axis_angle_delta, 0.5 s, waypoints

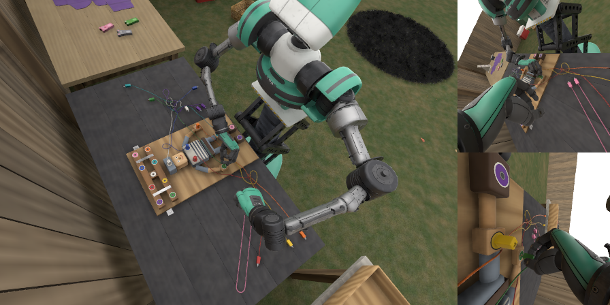R 371 115 51, 57 43 -70, -60 80 1, 2, tips 22 34 125, 22 58 125, 5 44 115, -9 33 67, -20 34 60. L 461 336 222, 17 -11 -98, 52 86 0, 9, tips 21 -30 124, 21 -63 125, 5 -44 116, -9 -33 67, -20 -34 60. Base. Camera 671 409 928, -34 -33 -88, -83 55 12

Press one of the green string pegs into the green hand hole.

right position: 0.0 0.0 -0.5; rotation: -0.46 0.89 0.01 0.3; gripper: 0.0; thumb: 0.2 0.8 -0.3; index: -0.1 -0.6 -0.2; middle: 0.0 0.1 0.1; ring: 0.0 0.0 0.0; little: 0.1 0.0 0.0
left position: 0.0 0.0 0.0; gripper: 0.9; thumb: 0.0 0.0 0.0; index: 0.0 0.0 0.0; middle: 0.0 0.0 0.0; ring: 0.0 0.0 0.1; little: 0.1 0.0 0.0
base: 0.0 0.0 0.0
